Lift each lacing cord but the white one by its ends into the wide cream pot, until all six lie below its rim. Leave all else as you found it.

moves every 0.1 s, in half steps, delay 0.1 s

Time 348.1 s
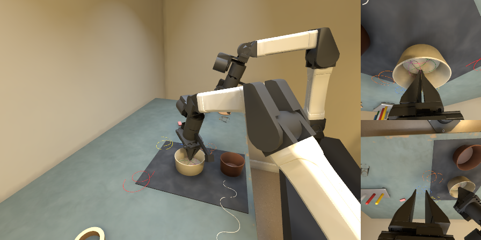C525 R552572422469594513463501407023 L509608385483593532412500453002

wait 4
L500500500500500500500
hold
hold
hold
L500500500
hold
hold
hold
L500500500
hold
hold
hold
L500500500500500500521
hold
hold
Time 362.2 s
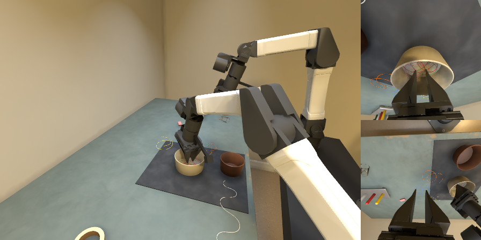C525 R552572422469594513463501407023 L509609385483594531412500453022

L498424496506498503500
L496404500509500505500
L494410503511500505500
L494436505
hold
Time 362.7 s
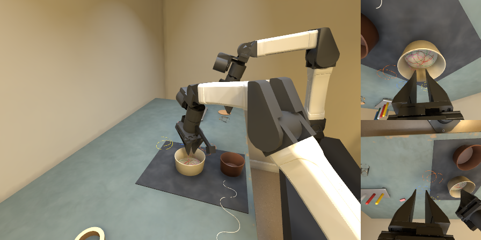C525 R552572422469594513463501407023 L509598384483593532412500453022

hold
hold
hold
hold
R479528506498494496500 L495452470504490502500
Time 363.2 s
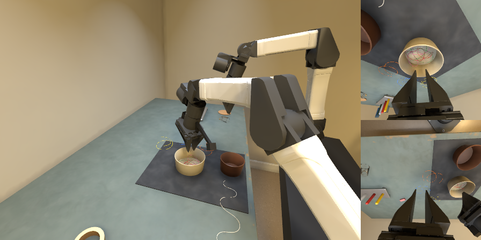C525 R552572422469594513463501407023 L509595384482593533412500453022

R457562513495490490500 L491424435504482504500
R441586514495490486500 L490410407506476503500
R439590514496490484500 L486418401507474505500
R441588514496490484500 L487440395504474504500
R443588512497490486500 L490460388502476502500
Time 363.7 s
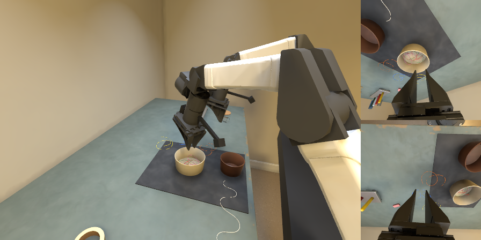C525 R543586424476597509469501405023 L507582369477592532419500441022

R448592507497488486500 L492470384502476502500
R457590509497490486500 L490472384502474502500
R472564505497492490500 L488472387502474504500
L489474395502476504500
L494484428
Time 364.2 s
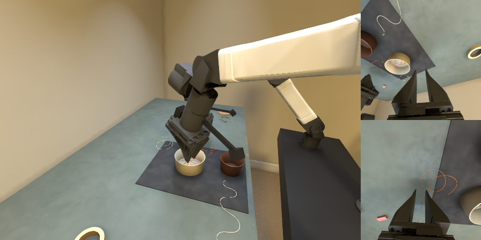C525 R532605426485599505476502403023 L505576344471591528431500428022

L499492470502492502500
hold
hold
R502526496 L500496496
R505548493498500498500
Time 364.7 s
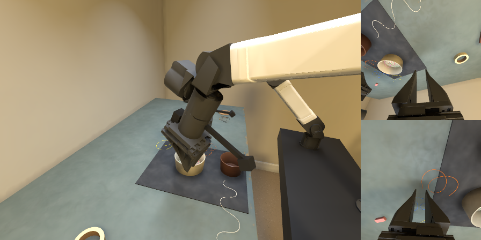C525 R532606426486599505477502403023 L504574333467591526438500422022

R510554495
R512546495
R509536493
R512532495
R510528495
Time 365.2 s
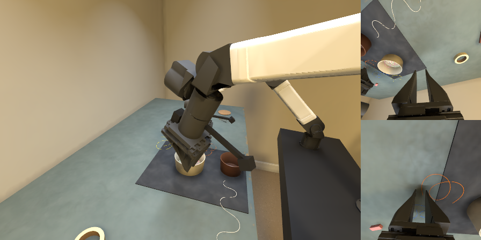C525 R532614426485599505476502403023 L504574333467591526438500422022

R508526495
R503520494
hold
hold
R504516498500500498483
hold
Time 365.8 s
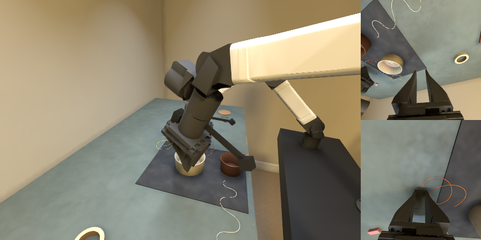C525 R533616426486599505477502403022 L504574333467591526438500422022

hold
hold
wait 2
R502480500500498504500
R500444500503498512500
R498412498504498520500
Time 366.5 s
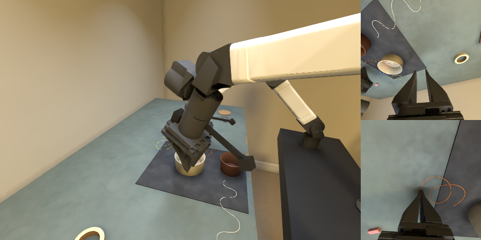C525 R533615426485599505477501403002 L504574333467591526438500422022

R494394501504500524500
R489404493504496524500
R493442495
hold
R504500496500498500500
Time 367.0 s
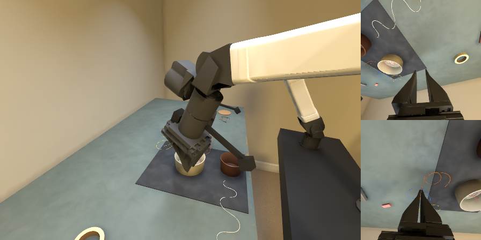C525 R532597426471595508477501403002 L504574333467591526438500422022

R504500496
hold
hold
R500500500500500500500 L500500500500500500500
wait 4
R497470492501496510500
R494438483504490518500
R489410469505488528500
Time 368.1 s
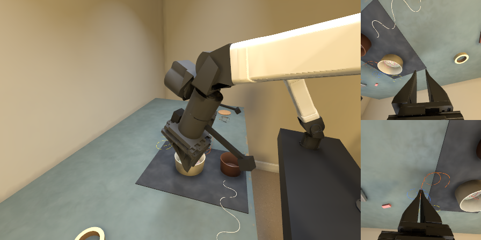C525 R532597426471595508477501403002 L504574333467591526438500422022

R479398456505488532500
R476398448504488534500
R476404442503486532500
R474410440501488532500
R471416439501488532500
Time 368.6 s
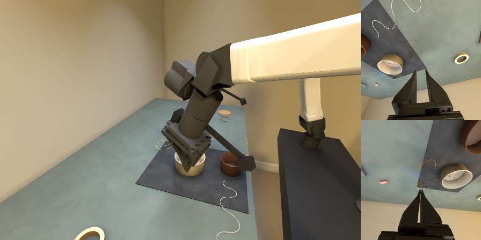C525 R527574416447585508487501401002 L504574333467591526438500422022

R467412439501488532500
R467408439502490534500
R467400439500490536500
R468396441500490536500
R468390441498490536500
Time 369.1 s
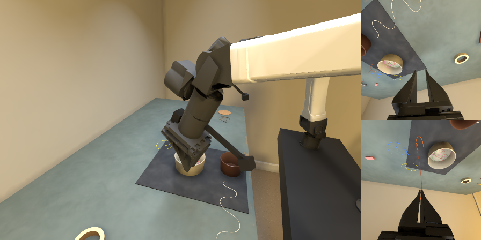C525 R521558402430572504496501400002 L504574333467591526438500422022

R470390443498490538500
R474386446498488538500
R477384454498488536500
R482376466496488537500
R492378477496490535500
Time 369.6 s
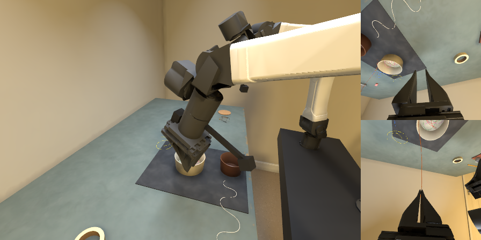C525 R513534388413549495506501400002 L504574333467591526438500422022

R499412486497492524500
R501450492
hold
hold
hold
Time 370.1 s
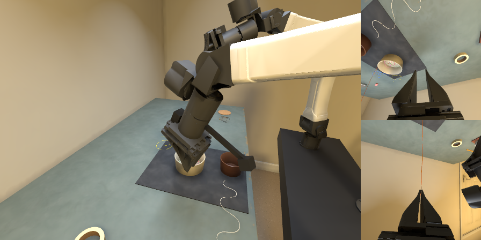C525 R512520386407536491510500401002 L504574333467591526438500422022

hold
hold
R504446496501498510500
R504412498499498512500
R500394498497498514500
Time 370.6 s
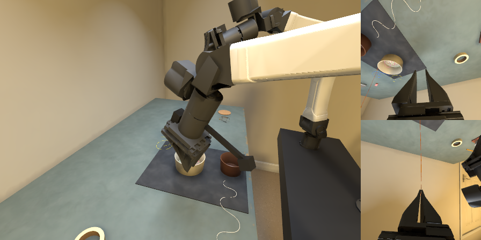C525 R512517386407535490510500401002 L504574333467591526438500422022

R495416494499498508500
R488490481501496492500
R479562470504496477500
R479612468505494467500
R483618476505494467500
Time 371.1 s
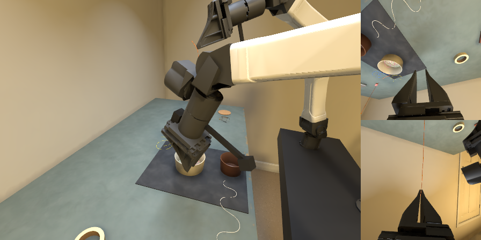C525 R511501384405529489511500401002 L504574333467591526438500422022

R493618487505496467500
R495620492505498469500
R498624496505500469500
R498630498505498469500
R494630499505498469500
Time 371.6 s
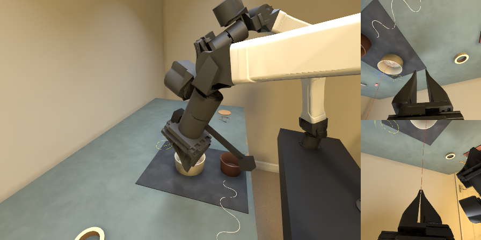C525 R508527381415552488514500401002 L504574333467591526438500422022

R493630495505498471500
R493628495505500471500
R496628500507500471500
R496626500505500471500
R500626500505500469500
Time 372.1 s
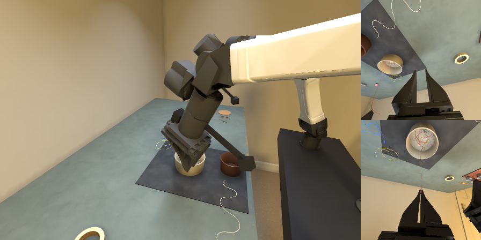C525 R507556380430570490514500401002 L504574333467591526438500422022

R500626496505500469500
R502626498507500469500
R500622500505500471500
R498618500505500471500
R498616496505500471500
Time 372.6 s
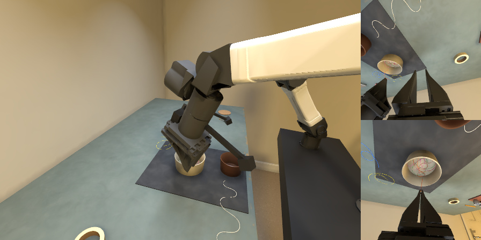C525 R507585380448585492514500401002 L504574333467591526438500422022

R498610498505500473500
R500576500504500481500
hold
R504510502
hold
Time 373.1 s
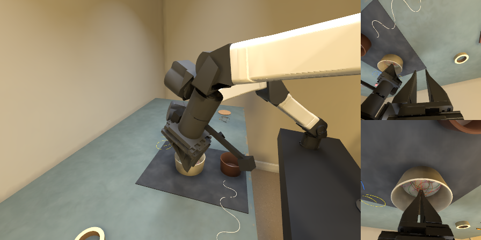C525 R506608380465594495514500401002 L504574333467591526438500422022

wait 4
R502504500502500498521
hold
hold
hold
R500498500500500500500
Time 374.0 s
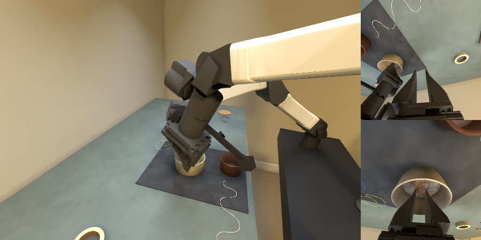C525 R506608380466594495514500401023 L504574333467591526438500422022

R498468500500500502500
R500436498501500506500
R500410500499500508500
R500406500499500510500
R496428496
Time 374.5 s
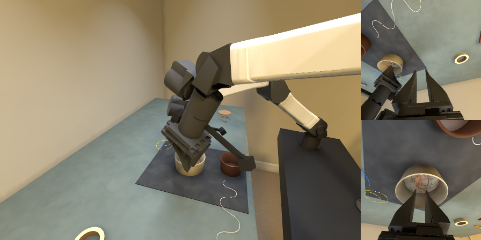C525 R507603380465594495514500401023 L504574333467591526438500422022

hold
hold
hold
R495476531499514506500
R495474565499530506500
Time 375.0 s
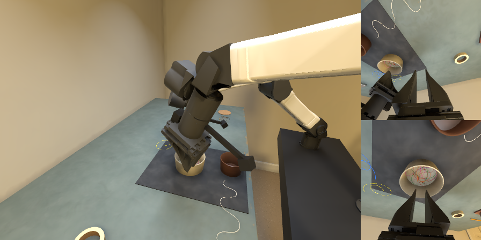C525 R507595380463593495514500401023 L504574333467591526438500422022

R495480583501538506500
R491488591501540506500
R491496591501540506500
R493498589501542506500
R495500587501540506500
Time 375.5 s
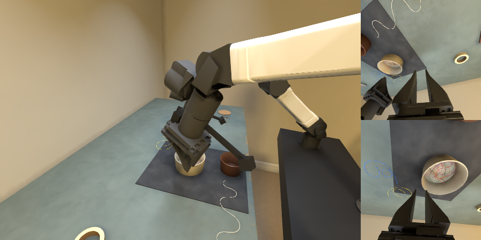C525 R506593399460592506486500401023 L504574333467591526438500422022

R493502587501540506500
R493506587501540506500
R491516587503540506500
R489528586502540504500
R491540583502542502500
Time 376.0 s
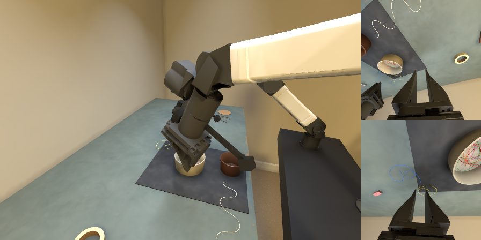C525 R505595419461590519454499411023 L504574333467591526438500422022

R496550579502542502500
R499550570502538502500
R499536546500526502500
R498522522
R497510512
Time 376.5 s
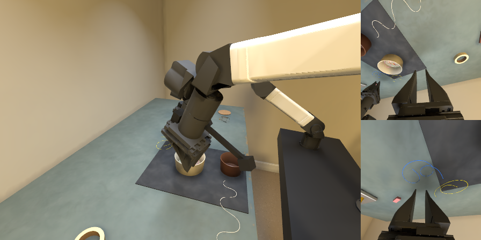C525 R504603435466589531431499427023 L504574333467591526438500422022

hold
R498512504500502498500
R501534506497502494500
R503552508495502490500
R505554508
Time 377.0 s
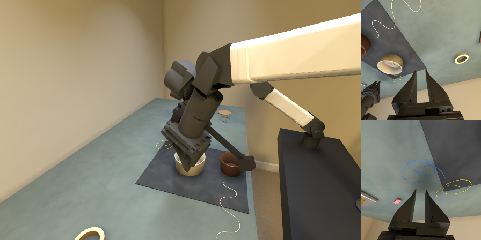C525 R504605437468589531429499429023 L504574333467591526438500422022

R507544505497502494500
R504532504
R506532501498502498500
R508538501
R510538501
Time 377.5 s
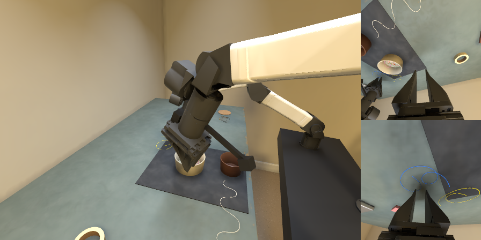C525 R504613437470591530429500430023 L504574333467591526438500422022

R506526501
hold
hold
R506524501498502498483
hold
hold
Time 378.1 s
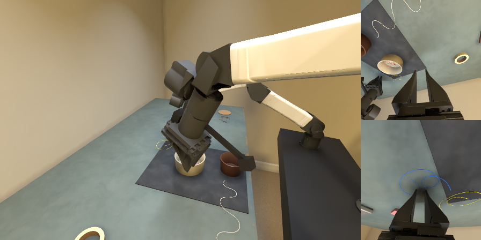C525 R504615437470591530429499430009 L504574333467591526438500422022

hold
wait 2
R504486504504502502500
R500448504509502507500
R497414506513502513500
R486388501516500518500
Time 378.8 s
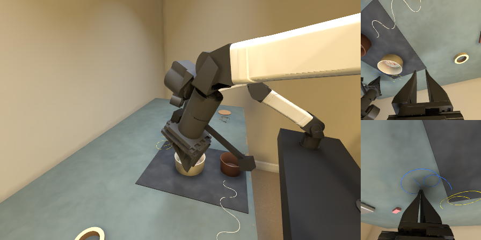C525 R505612437470590532429501430001 L504574333467591526438500422022

R483372490516488522500
R490370477516478522500
R498380462514472521500
R505394449514470521500
R508406439512470521500
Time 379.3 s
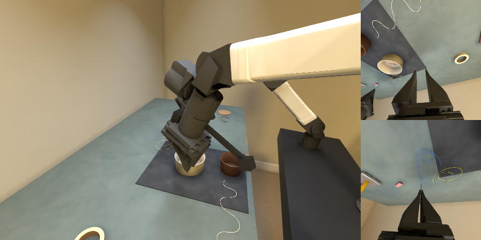C525 R503587434454580538437500423001 L504574333467591526438500422022

R509412433512470519500
R509414429510470521500
R510414427510470521500
R510410423508470523500
R506406419508468523500
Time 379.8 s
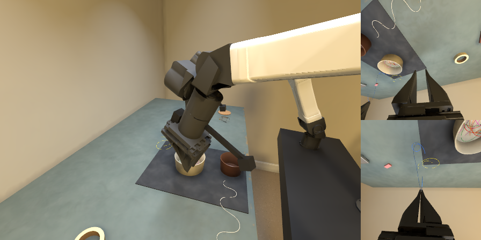C525 R505567418434569531457501410001 L504574333467591526438500422022

R506408421506468523500
R508412425504470524500
R511412429504470524500
R511408432504470524500
R511402436503470524500
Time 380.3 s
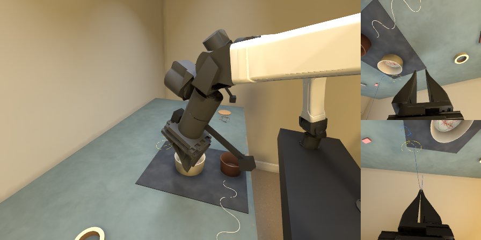C525 R507546400417554516481500402001 L504574333467591526438500422022

R510398443501470524500
R505386455499468526500
R505384469499470526500
R508414479500480518500
hold
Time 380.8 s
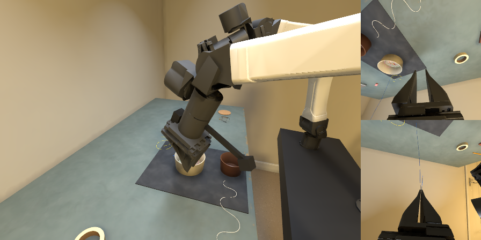C525 R507525388408538494506500400001 L504574333467591526438500422022

hold
R508482503
hold
hold
hold
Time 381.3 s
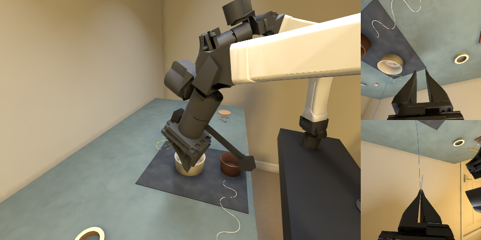C525 R508521387407536491509500400001 L504574333467591526438500422022

R506446501499500508500
R506412501499500514500
R502390502498500518500
R500414500499500510500
R496488484501496492500
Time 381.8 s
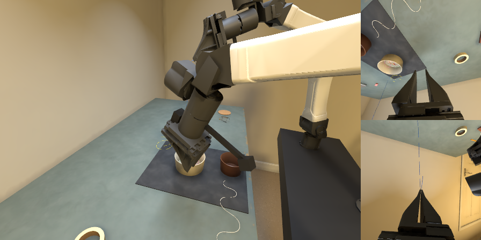C525 R509506387404527491509500400001 L504574333467591526438500422022

R491564473503494474500
R492610467506492461500
R495616470506492461500
R500610482505496467500
R501608490505498473500
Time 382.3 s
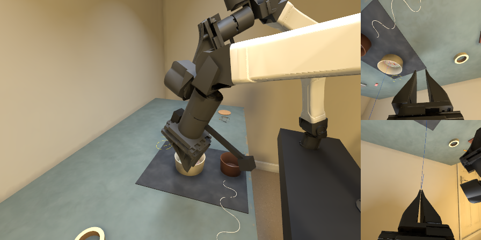C525 R508514382410541488513500401001 L504574333467591526438500422022

R501616494505498471500
R500618496505498471500
R498620496505498473500
R496624496505498471500
R494628499505500471500
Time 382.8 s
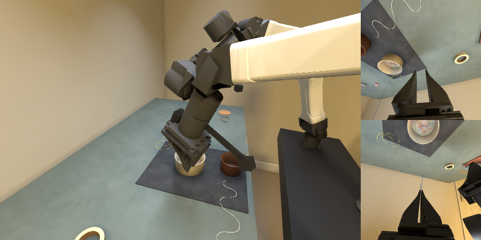C525 R508542381423563489514500401001 L504574333467591526438500422022

R494628499505498471500
R498628500505500469500
R498624496505498471500
R500624500505500469500
R502622500505500469500
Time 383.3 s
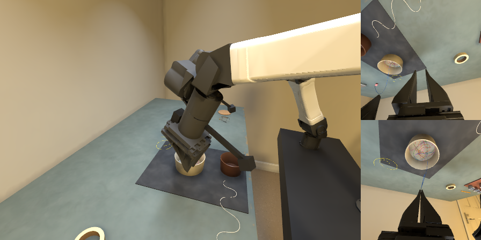C525 R506571381439578491514500401001 L504574333467591526438500422022

R500620500505500471500
R500614500505500471500
R498612500505500471500
R498608500505500473500
R500574502504500481500
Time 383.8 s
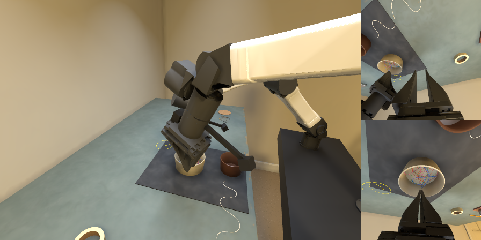C525 R506599380459591493514499401001 L504574333467591526438500422022

R502536504
hold
hold
hold
R502506502502500498521
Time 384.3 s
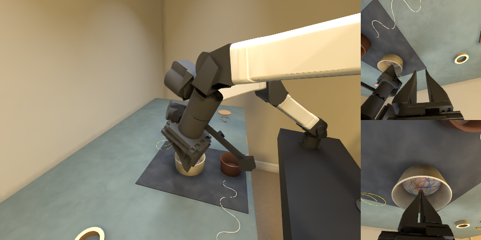C525 R506607380465594494514499401001 L504574333467591526438500422022

hold
hold
hold
R500500502502500500500
R500472502500500504500
R500440502499500506500
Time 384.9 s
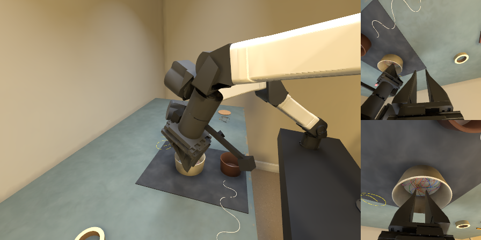C525 R506607380465594495514500401022 L504574333467591526438500422022

R502412498499500510500
R498404496499500512500
R494424499
hold
hold
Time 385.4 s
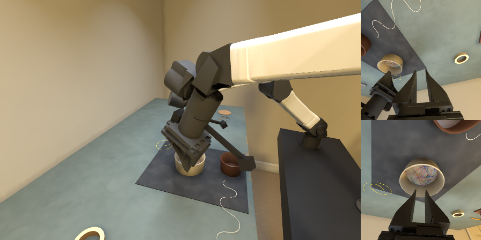C525 R506594380461592494514500401022 L504574333467591526438500422022

hold
R480486538499508512500
R460490579500518520500
R449494604501524524500
R447496610501526524500
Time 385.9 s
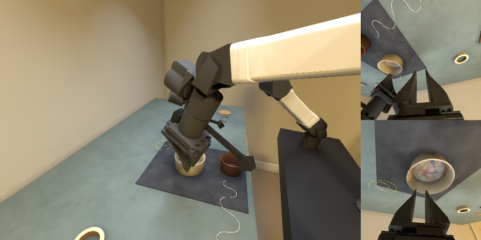C525 R501594389454589497508501400022 L504574333467591526438500422022

R451498608500524522500
R451500604502524522500
R448508602504524522500
R448524600504524520500
R450534600504524518500
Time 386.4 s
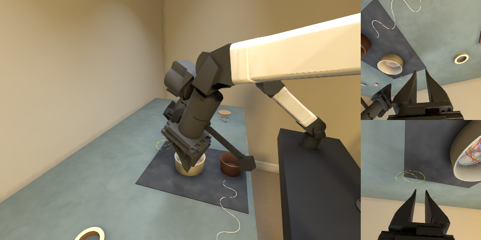C525 R489594415438578509488502401022 L504574333467591526438500422022

R453540604504524518500
R453542604506524517500
R452542596506524517500
R464530564503516512500
R483516530501508506500
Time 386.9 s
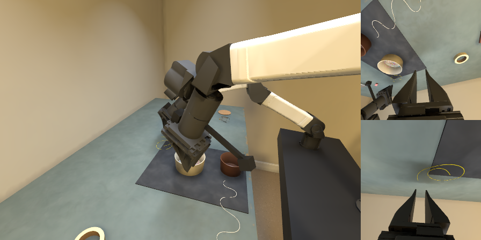C525 R478602437431568525470503405022 L504574333467591526438500422022

hold
hold
R500528504498512496500
R500548504495520494500
R505552506497516494500
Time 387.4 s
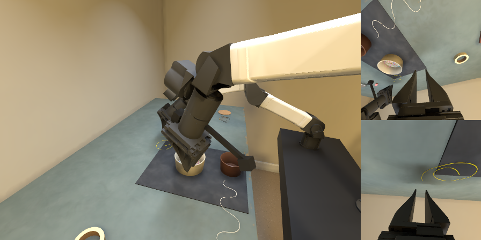C525 R477605439432568528464503407022 L504574333467591526438500422022

R506544499
R506532495500502498500
R508534495
R511536493
R507528493
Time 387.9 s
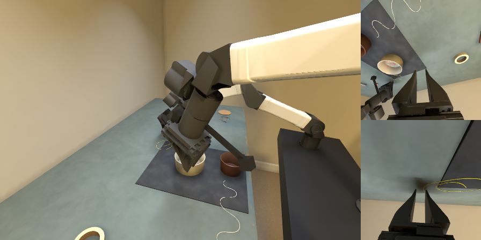C525 R478612440434569531460503408022 L504574333467591526438500422022

R500498500500500500500 L500500500
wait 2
R500500498
hold
R500500498
R502504498
R504510498
R506516497
R508520497
R508526495
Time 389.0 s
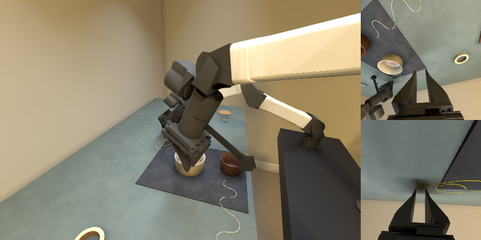C525 R478612440434568531460502408022 L504574333467591526438500422022

R510528497
hold
R510528497
hold
hold
R510528497500500496487
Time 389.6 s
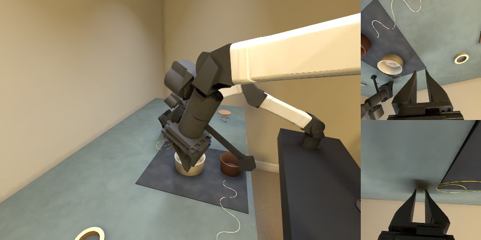C525 R478612440433567531460502409022 L504574333467591526438500422022

hold
hold
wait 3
R509528493497498494497
hold
R509528493497498494497
